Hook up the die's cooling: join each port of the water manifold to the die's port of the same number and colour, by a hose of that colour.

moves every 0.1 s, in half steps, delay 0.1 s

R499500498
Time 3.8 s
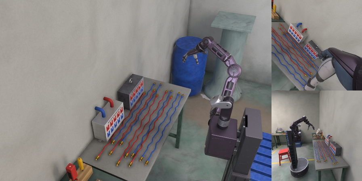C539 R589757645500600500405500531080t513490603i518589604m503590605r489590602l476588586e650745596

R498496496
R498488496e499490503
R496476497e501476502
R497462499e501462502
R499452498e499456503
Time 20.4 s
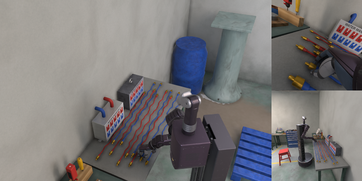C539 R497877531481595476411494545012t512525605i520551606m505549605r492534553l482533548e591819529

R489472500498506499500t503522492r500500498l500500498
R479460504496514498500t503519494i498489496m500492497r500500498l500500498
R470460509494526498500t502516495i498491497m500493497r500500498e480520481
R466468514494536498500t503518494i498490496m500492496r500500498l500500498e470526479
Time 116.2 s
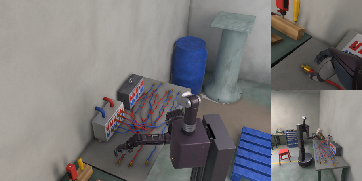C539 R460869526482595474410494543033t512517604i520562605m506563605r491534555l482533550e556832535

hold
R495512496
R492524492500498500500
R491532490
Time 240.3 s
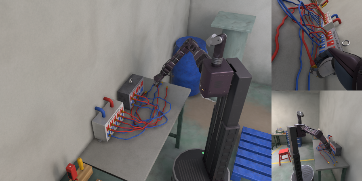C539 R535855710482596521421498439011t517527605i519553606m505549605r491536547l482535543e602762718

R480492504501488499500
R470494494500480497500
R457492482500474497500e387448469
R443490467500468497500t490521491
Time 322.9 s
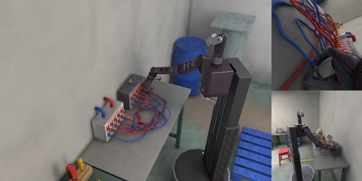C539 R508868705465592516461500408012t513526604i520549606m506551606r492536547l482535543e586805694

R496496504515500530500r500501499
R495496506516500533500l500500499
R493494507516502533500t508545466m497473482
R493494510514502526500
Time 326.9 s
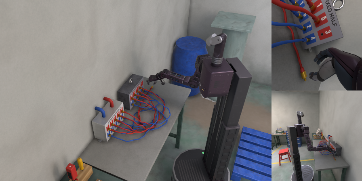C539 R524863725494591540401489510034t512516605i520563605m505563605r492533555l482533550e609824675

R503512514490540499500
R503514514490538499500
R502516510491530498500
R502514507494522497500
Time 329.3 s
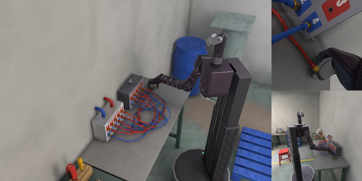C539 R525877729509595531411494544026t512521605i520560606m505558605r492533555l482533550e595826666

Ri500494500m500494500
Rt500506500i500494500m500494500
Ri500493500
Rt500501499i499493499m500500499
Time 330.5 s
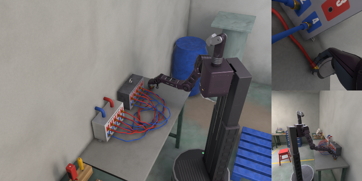C539 R525877729508595531411493544012t512527605i521550605m505552606r492534552l482533547e595826666

hold
R504500498i497489496r500500498l500500498
R526490502
R550478505500498500500e545510498
R565468503500490500500t502520493i498490497m499489495r500501498l500500498
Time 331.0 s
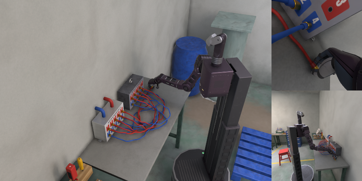C539 R526877729509595531411494544012t512527605i520551605m505552606r492534550l482534545e596826666

R566468499499478499500t502521492i498489496m499488494
R558472493499468499500t502522492i498488496l500501499
R544476491499460499500r499501499
R533476484500458497500
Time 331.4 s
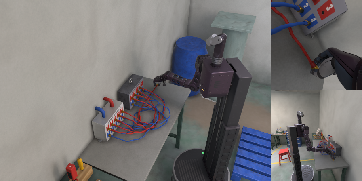C539 R539870729504595531405494530012t513526605i520551606m505551605r492535548l482534543e615826671

R526476483500456497500
R520474478497456497500
R515474475497456497500
R509474470499458499500t499522491r500501499
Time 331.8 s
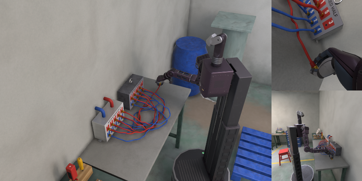C539 R544867726498595531400496505012t514526605i520551606m505551605r491535547l482535543e624821678

R503474467499456499500
R494472465499456499500e513470536
R490472464497456497500t498522491e502474537
R481474461498458496500
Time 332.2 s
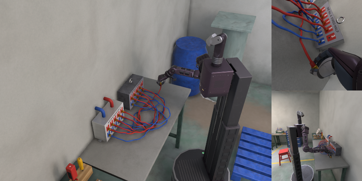C539 R545862720491595529403497476012t514526605i519551606m505551605r491536547l482535543e630815686

R477474460498458496500
R470474459499456499500
R467478459499456499500
R461480459497458497500t498522492m500489496
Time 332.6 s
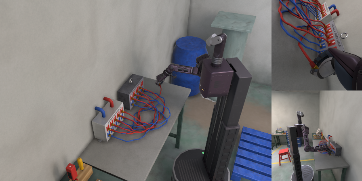C539 R540857713485596524414499450012t513526605i519551606m505551605r491536547l482535543e627811692

R459482462497458497500
R455482464497458497500
R453486468497458497500
R455490472497458497500t503523492i499490496m500488494
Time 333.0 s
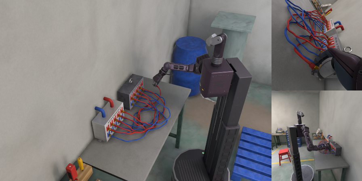C539 R532853705480596518432500427012t509526605i519549606m505552606r491536547l482535543e618807698

R454492476499458499500
R447494484499462499500e419468518
R440496494500468497500t505523492i499492497m498487494e412460516
R441496511500480497500e415466506
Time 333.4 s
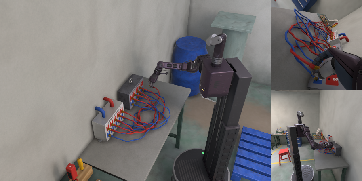C539 R523852701477597511455499411012t508526605i520548605m507552605r491536547l482535543e604804701

R446496518e428480496
R467496513e457488496
Rt506523492
hold
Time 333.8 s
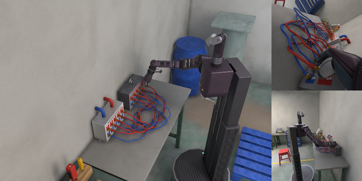C539 R513852703478597509463500407012t509526605i521549605m505552605r491536547l482535543e590798701

hold
hold
R496506499502506507500
R493510499503514514500
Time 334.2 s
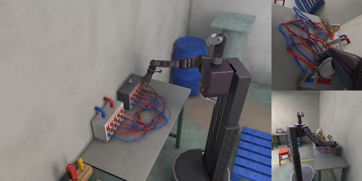C539 R513852704478597509463500407012t510525605i521549605m505552605r491536547l482535543e590798701

R493514499505518518500
R493512499506518517500
Rt506524492i497492497
R497502497502504504500
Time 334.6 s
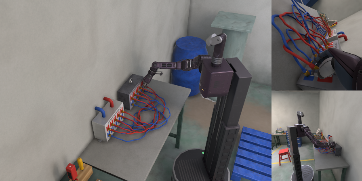C539 R511854704469594514454498411012t510525605i521549605m505552605r491536547l482535543e595801701

hold
hold
Rt507524491
hold
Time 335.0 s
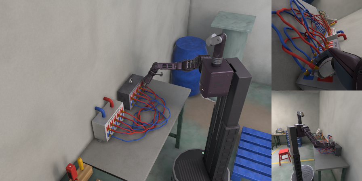C539 R510854704467593516452498412012t510526605i519549605m505552605r491536547l482535543e596802700

R503498497
hold
R503498497
hold
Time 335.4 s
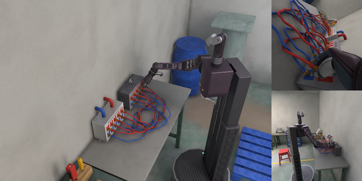C539 R511854704467593516452498412012t510526605i519549605m505552605r491536547l482535543e596802701

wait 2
R497500497
R494500497t508524491m500486493
R490498499
R489496500
R490494502
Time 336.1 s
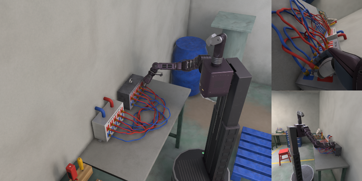C539 R510854704468593516452498412012t511525605i520549605m506551605r491536547l482535543e595802700

R496494502501500501500
R499488501502498504500
R500484500502498504500
R500484500
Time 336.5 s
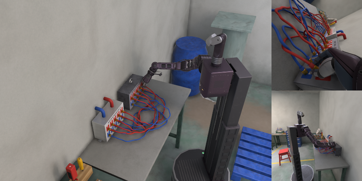C539 R508854705467593516453498412012t512525605i520549606m506551605r491536547l482535543e594801700

R499490499501500501500
hold
hold
hold
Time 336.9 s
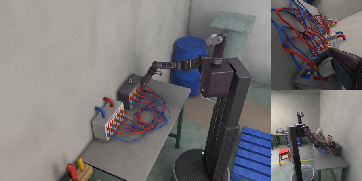C539 R508852705466593516454498411012t513526605i520550606m506551605r491536547l482535543e594801701

R499494501505500513500t506536481i497484493m498481489r500500501
R499494504511500524500t509548465i495476487m497474482
R500494506515498530500t509549463i495474486m498473481
R499492507517498532500
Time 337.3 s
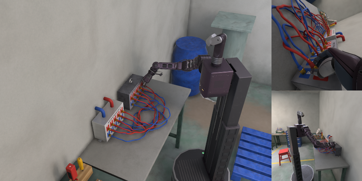C539 R508852705460590518455498411010t514527605i521550606m504550605r491536548l482535543e597802700

R496492507518498533500r500500499
R493490510517500532500t508547464i494473485
R489490515512500522500
R482490519
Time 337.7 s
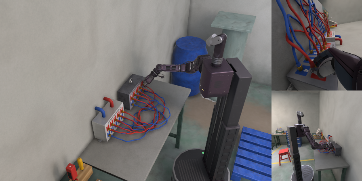C539 R508852705443578526457499410010t514529604i521551606m505552606r492536547l482535543e604806698

R478490524i493471484m498473482
R477498525t509540468m499474483
R478512526t504516487i494474486m500495499
R483510528t504511492i494474487m500500504
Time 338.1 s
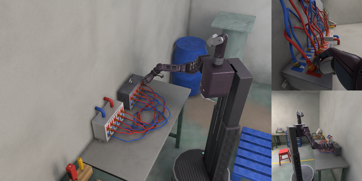C539 R506849707438574527458498409000t514557590i521549605m504529592r492536547l482535543e602806698

Rm500499502
R495512523t504512491i493473487m500497500
Rt503509493i494474488m500498500
Rt503505496i494476489m500500501r500500501
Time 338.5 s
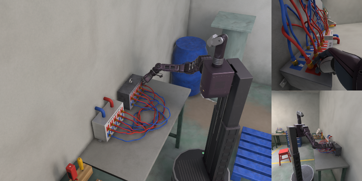C539 R504849708438574527458497409000t514558592i521550606m504531596r492536547l482535543e600806698

R495506506499500499500t502502499i495479491m500502502l500500501
Rt501498502i496482492m500504503r500500502
Rt500494504i497485494m500506504l500499502
Rt499491506i497489496m500508506r500499502
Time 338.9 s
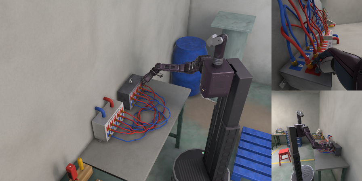C539 R504849708439575525458496409000t514556594i522548606m504530596r492536548l482535544e600806698

Rt498491505m500509507l501499502
R497502500500500500500t498486507i496493498m500512508r500500499l500501499
R497502500t498483508i497495499m500513509l500501499
Rm500513508r500500499
